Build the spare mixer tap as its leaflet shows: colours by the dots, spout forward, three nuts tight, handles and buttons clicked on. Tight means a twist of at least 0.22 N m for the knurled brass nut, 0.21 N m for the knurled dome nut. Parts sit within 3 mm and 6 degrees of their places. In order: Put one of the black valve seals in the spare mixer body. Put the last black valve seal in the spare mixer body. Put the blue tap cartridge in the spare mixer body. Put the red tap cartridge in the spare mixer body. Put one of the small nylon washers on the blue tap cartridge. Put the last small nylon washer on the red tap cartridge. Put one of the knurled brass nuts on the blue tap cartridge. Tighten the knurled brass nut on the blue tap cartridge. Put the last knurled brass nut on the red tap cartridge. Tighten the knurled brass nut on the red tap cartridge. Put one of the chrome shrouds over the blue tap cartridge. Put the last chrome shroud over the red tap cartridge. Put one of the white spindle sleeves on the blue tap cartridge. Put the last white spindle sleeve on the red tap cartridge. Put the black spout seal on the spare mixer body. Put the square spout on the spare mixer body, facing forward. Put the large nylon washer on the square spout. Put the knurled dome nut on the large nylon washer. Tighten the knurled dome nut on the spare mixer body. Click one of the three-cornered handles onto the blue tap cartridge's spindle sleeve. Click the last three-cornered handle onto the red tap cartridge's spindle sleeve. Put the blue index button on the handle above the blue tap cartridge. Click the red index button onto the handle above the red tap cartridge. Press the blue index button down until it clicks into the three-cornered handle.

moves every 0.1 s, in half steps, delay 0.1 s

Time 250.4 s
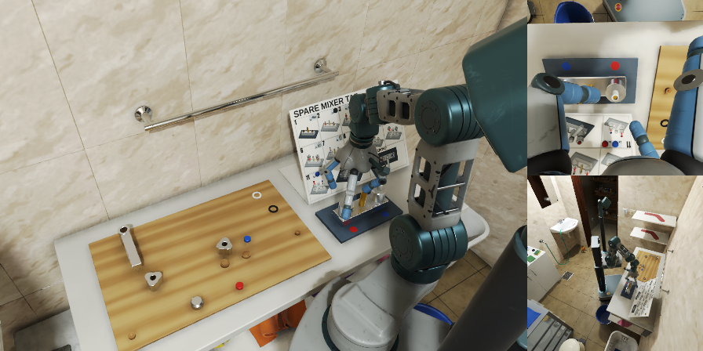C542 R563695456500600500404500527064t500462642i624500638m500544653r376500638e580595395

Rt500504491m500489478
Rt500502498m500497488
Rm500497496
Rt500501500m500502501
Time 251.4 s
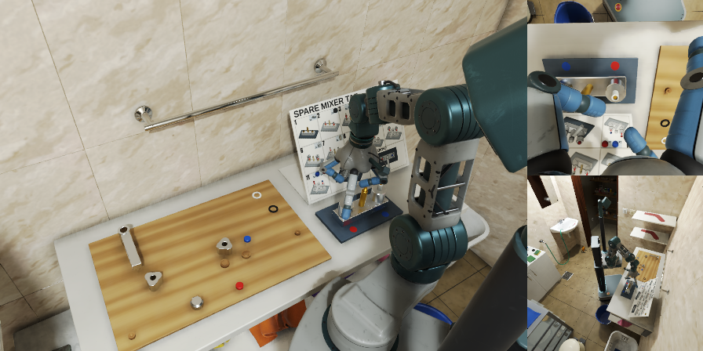C542 R563695456500600500404500527039t500471628i624500638m500529627r376500638e580595395

R460502492
R437504489500496500500
R420506489500496500500
R406508487500494500500
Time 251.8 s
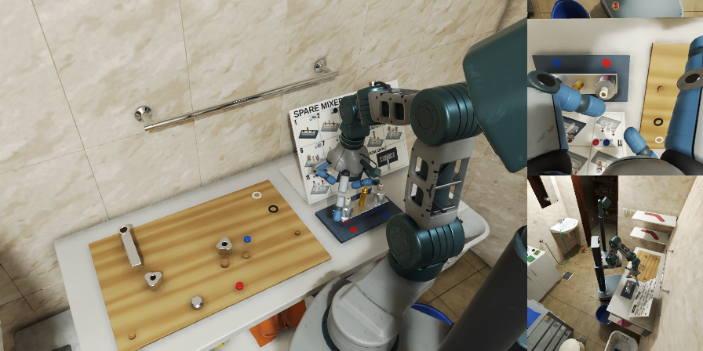C542 R556696454500600500403500525040t500471628i624500638m500530627r376500638e578595396

R399508484500492500500
R395508482500492500500
R394508483498492501500
R394508483500492503500
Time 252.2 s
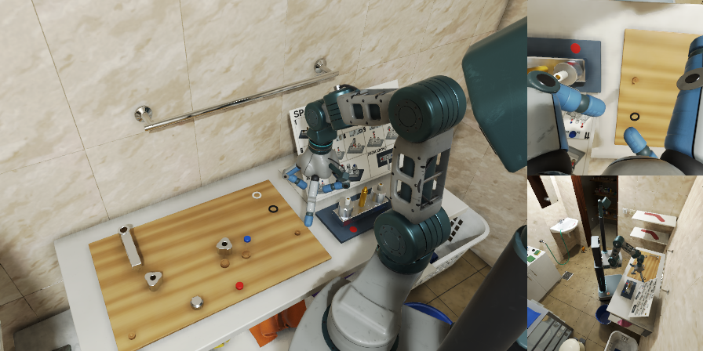C542 R535697451501600500402501521040t500471628i624500638m500530627r376500638e569595400

R397508488501492502500
R408510503500492500500e446516532
R425514520500494500500
R462520543500494503500
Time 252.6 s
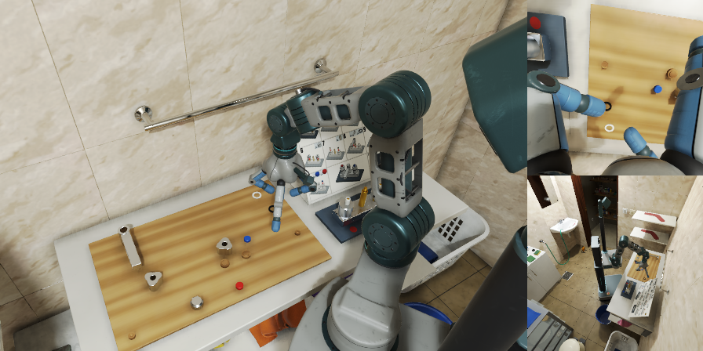C542 R513699449501600500401501515040t500471628i624500638m500530627r376500638e557597406

R490524561
R510542565501496502500
R514558554
R510566535
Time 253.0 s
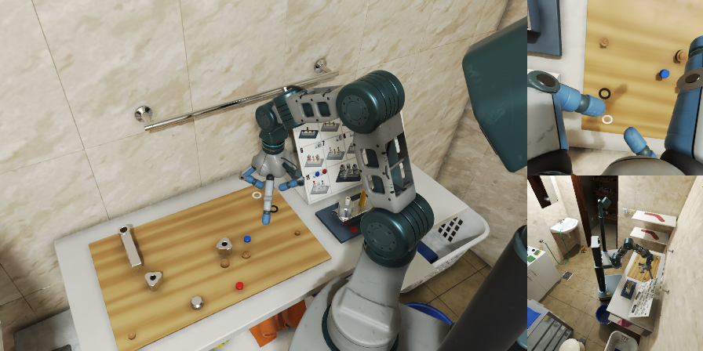C542 R509705460500600499401500512040t500471628i624500638m500530627r376500638e550602415

R507562520
R503550508
R502534503
R500518500
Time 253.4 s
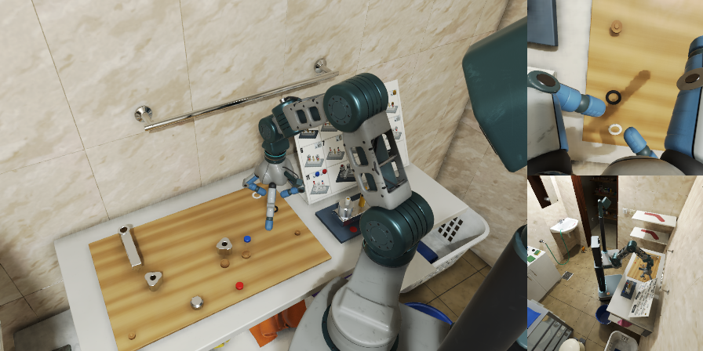C542 R510718465500600500401500511040t500471628i624500638m500530627r376500638e546607423

hold
R500500500
hold
hold
hold
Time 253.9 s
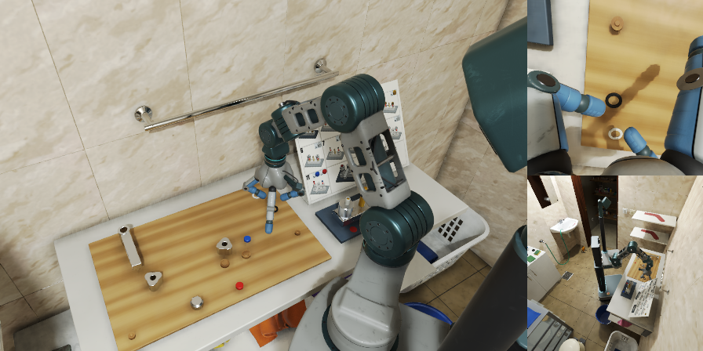C542 R510720466500600500401500511040t500471628i624500638m500530627r376500638e545608424

R502510499
R503520500
R503526500
R503526500500498500500
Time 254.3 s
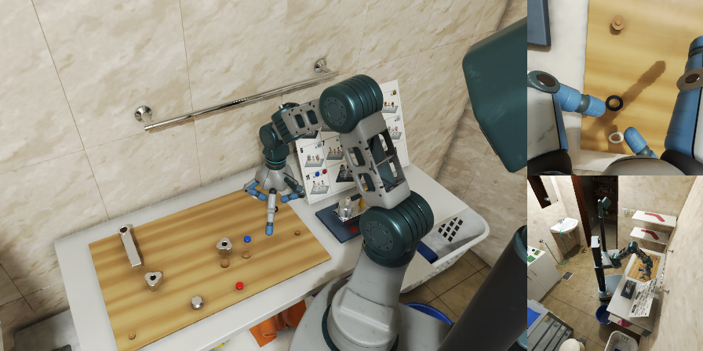C542 R511723466500600500401500511040t500471628i624500638m500530627r376500638e544608424

R502528499
R500530500
R500530500
R500530500
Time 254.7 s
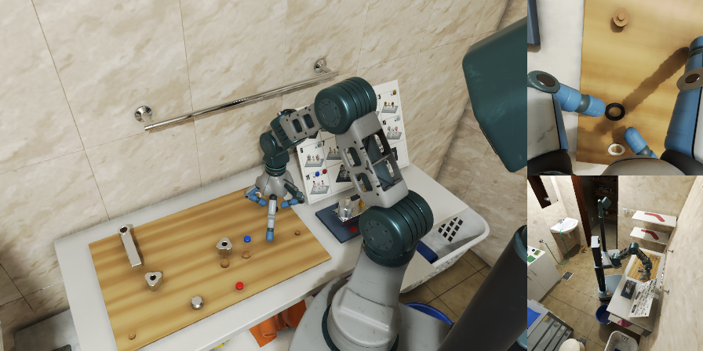C542 R511729466500600500401500510040t500471628i624500638m500530627r376500638e542611427

R502524499
R500520500i497500503
hold
Ri494500506
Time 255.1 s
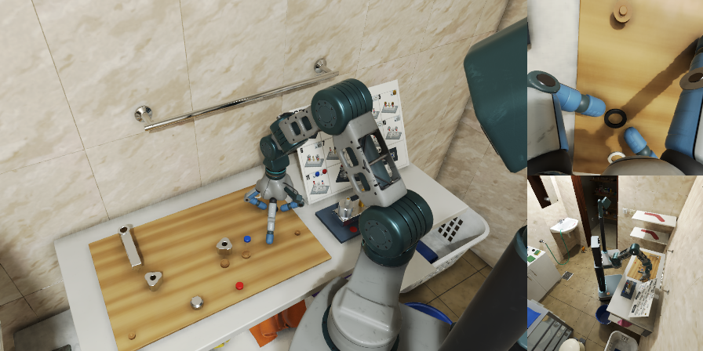C542 R511732466500600499401500511040t500471627i630500632m500530627r375500637e541613429

Ri493500507
Ri492500508
Rt500505500m500495500
Ri494500506
Rt500505500m500495500
Rt500505500m500495500
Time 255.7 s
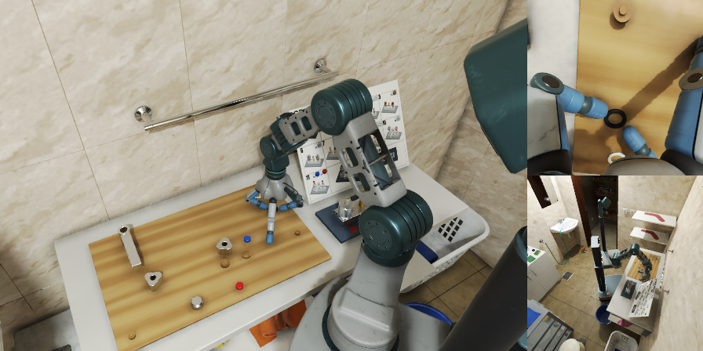C542 R511732466500600499401500511031t500475627i630500632m500526627r374500636e541613429

Rt500505500i494500506m500495500
Rt500505500m500495500
Rt500505500m500495500
Rt500500499m500499500r502500502
R499506498t500501498i493500507m500498497r505500505
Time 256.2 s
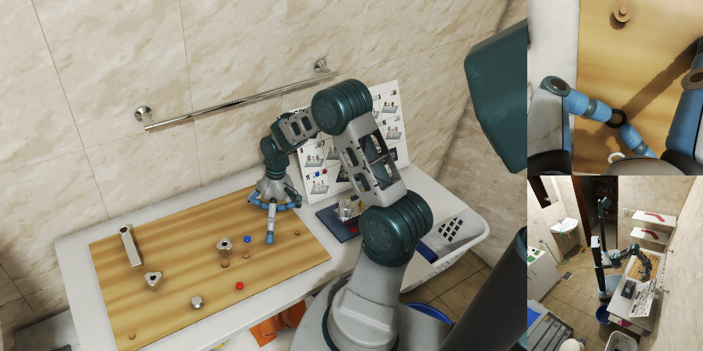C542 R511732466500600499401500511021t500481628i630500632m500521628r374500636e541613429

R499502498r507500507
R500496497t500502499m500497498
R502492499r507500507
R500492500i494500506r508500506
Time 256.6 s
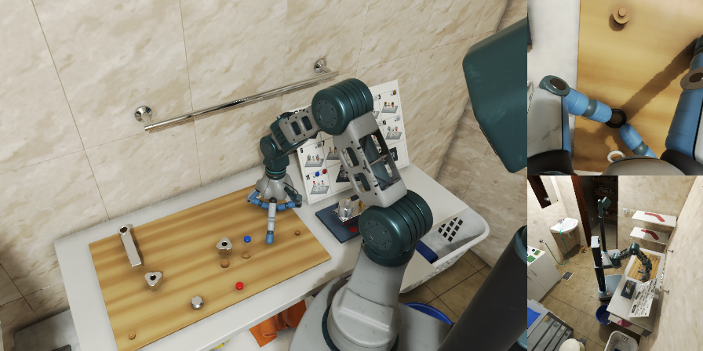C542 R511731466500600499401500510021t500481627i628500634m500520627r378500640e541613429

R500490500i494500506r508500506
R500482500i494500506r507500505
R500476500i493500506r507500505
R500472500i493500506r507500505
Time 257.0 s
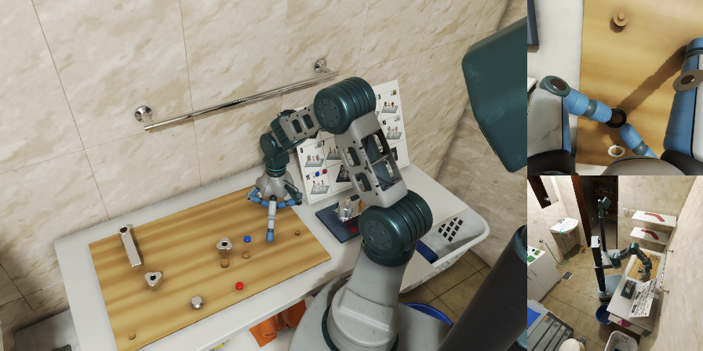C542 R511728466500600500401500510021t500481627i621500641m500520627r387500647e542611427

R500472500i493500505r507500505
R500472500i493500505r505500503
R500474500i493500505r502500501
R500484500i493500505
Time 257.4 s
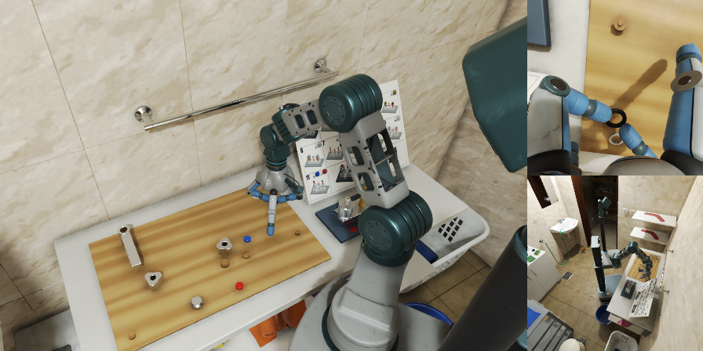C542 R511722466500600500401500510021t500481627i613500647m500520627r395500652e544608425

Ri494500504r501500500
hold
Ri499500501r503500501
R500496500i499500501e506506498
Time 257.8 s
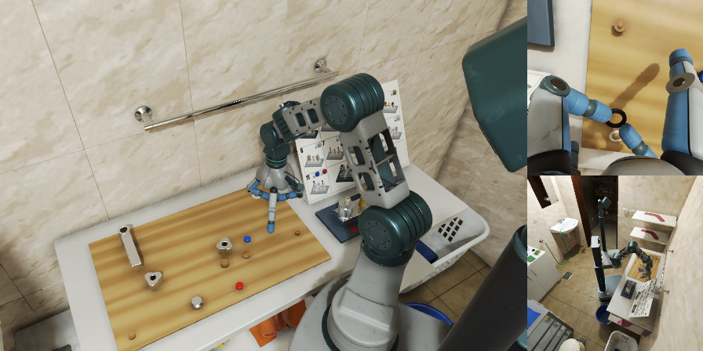C542 R511721466500600500401500511021t500481627i607500652m500520627r396500652e545607424

R498480501i500500499
R502460499i504500497
R500436497
R504420492
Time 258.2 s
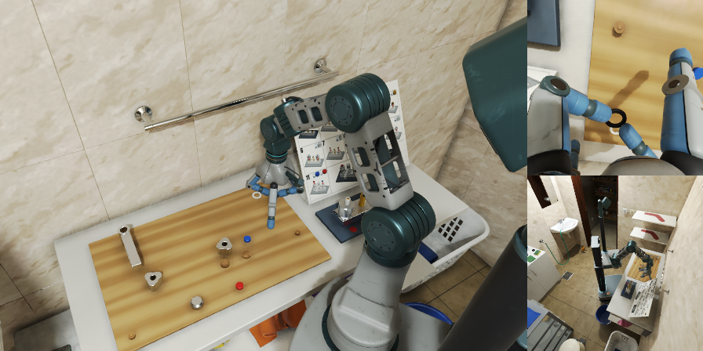C542 R511715466500600500401500511021t500481627i609500651m500520627r398500653e547606422

R512410479499502498500
R520414463
R534434445500504500500
R551458438
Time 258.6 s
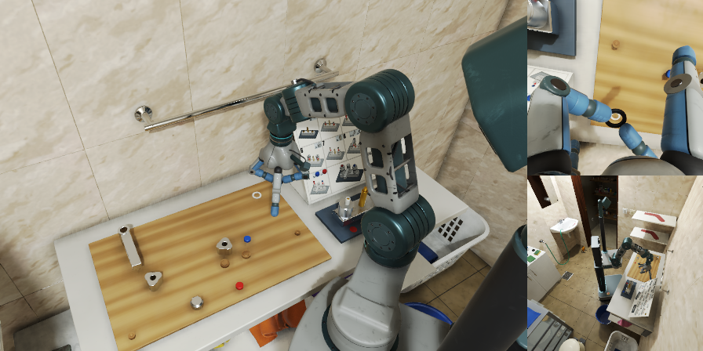C542 R514697460500600501401500512021t500481627i611500649m500520627r398500653e554599412

R573472451497506500500
R593480474497508500500
R603486499497508500500
R606488517499508498500
